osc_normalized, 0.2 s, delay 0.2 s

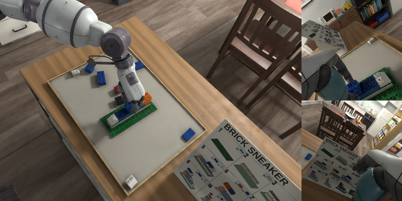R 671 -452 365, 0 0 -100, 100 0 0, 119, tips 21 -14 152, 30 130 154, 6 130 155. L 760 24 86, 1 -3 -100, -7 100 -3, 13, tips 22 -34 153, 23 -80 155, 9 -56 78. Base. Camera 505 -319 848, 37 36 -85, 82 -56 12

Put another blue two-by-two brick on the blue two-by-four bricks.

[0.000, 0.000, 0.000, 0.000, 0.000, 0.000, -1.00, 0.000, 0.000, 0.000, 0.000, 0.000, 0.000, 0.000, 0.000, 0.000, 0.000, -0.003, -0.006, 0.000, 0.002, 0.022, 1.00, 0.000, 0.000, 0.000, 0.000, 0.000, 0.000, 0.000, 0.000, 0.000, 0.000, 0.000, 0.000]
